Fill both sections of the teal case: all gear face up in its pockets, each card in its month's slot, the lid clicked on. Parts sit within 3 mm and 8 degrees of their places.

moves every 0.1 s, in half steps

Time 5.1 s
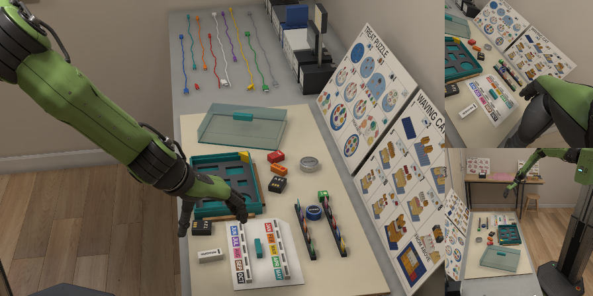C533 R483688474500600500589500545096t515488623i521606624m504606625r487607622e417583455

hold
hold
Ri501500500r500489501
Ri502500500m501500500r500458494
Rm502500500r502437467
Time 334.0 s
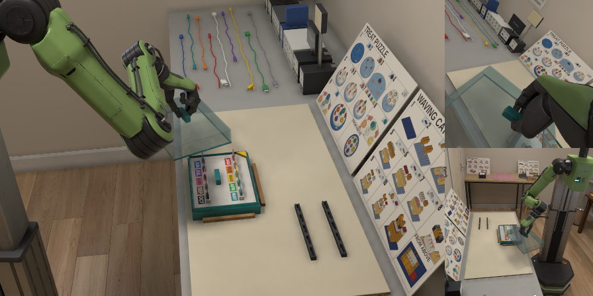C533 R461703609504600496588498547010t514534623i523559625m505559625r489543555e449668526

B500500496
B500500484
B500500466
R501498498 B500500449
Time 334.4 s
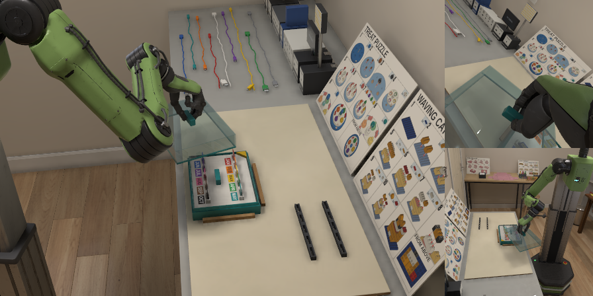C533 R466703602504600495591498541010t514534623i523559625m505559625r489543555e449668522

R502498496500502500500 B500500438
B500500431
R499500497 B500500432
B500500437
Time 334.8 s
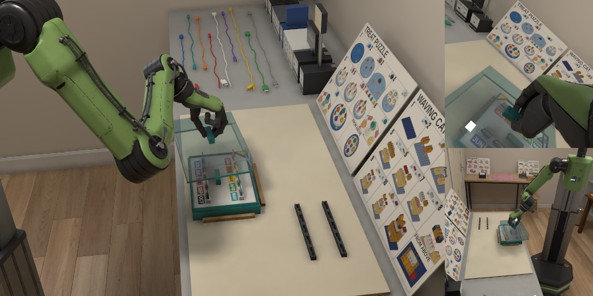C533 R481703579503600495597498522010t514534623i523559625m505559625r489543555e449668504

R498498499 B500500449
B500500464
R499498504 B500500482
hold
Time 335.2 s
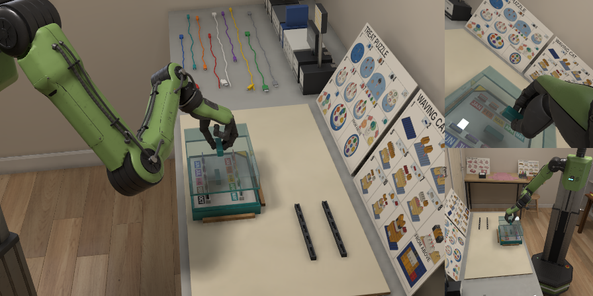C533 R486703567502600495599499513010t514534623i523559625m505559625r489543555e447668494

R499498504498498500500
R498498502
hold
Rt501525490i499488496m500486493
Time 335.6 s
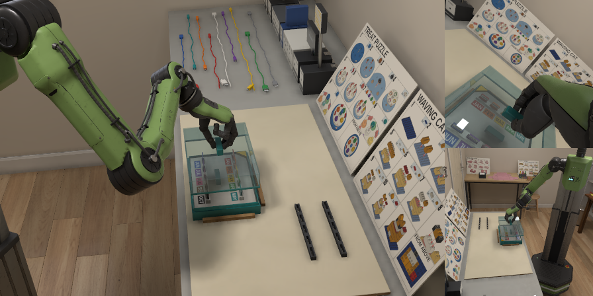C533 R486703568502600494599499514010t514534623i523559625m505559625r489543555e447668494

hold
hold
Rr500497502
Ri498489496
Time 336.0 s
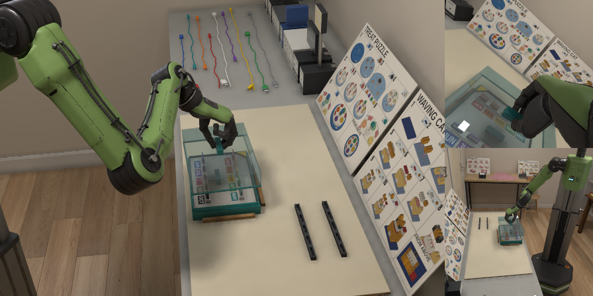C533 R486703568502600494599499514010t514533623i523559625m506559625r489541556e447668494

hold
Rr501497502
hold
hold
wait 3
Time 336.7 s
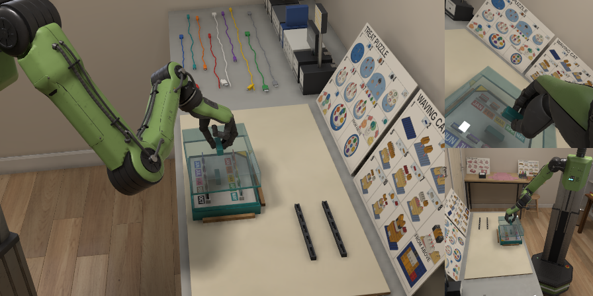C533 R486703568502600494599499514010t514533623i523559625m506559625r490538559e447668494

R500488500500506500500
R502478498502510498500
R502482498502508498500
hold
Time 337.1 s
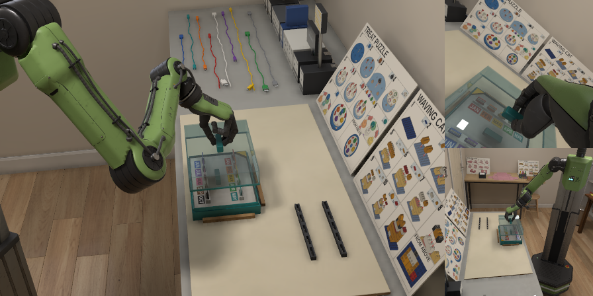C533 R486700567503600495600498509010t514533623i523559625m506559625r490538559e448668495

R500496500
hold
hold
hold
R498504500
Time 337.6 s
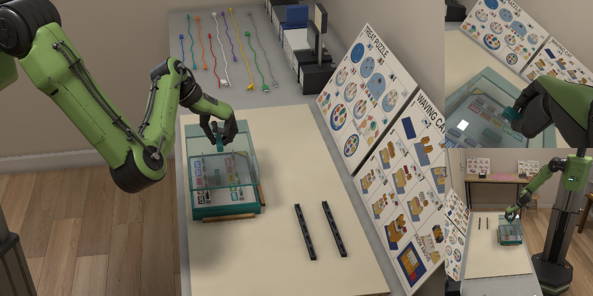C533 R486700567503600495600498509010t514533623i523559625m506559625r490538559e448668495

R498518500e500518500
R498534500e500536500
R500546502e500546502
R500546502e500546502
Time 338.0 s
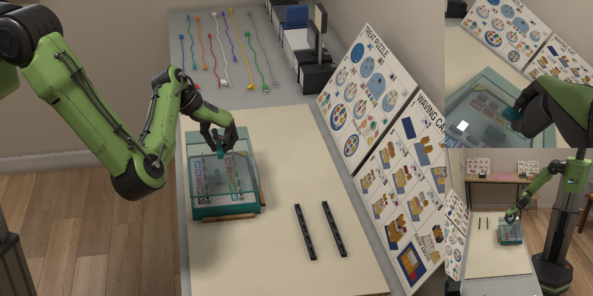C533 R486707567502600495600498509010t514533623i523559625m506559625r490538559e448674495

R498538502e502544502
R498522500e502528502
hold
hold
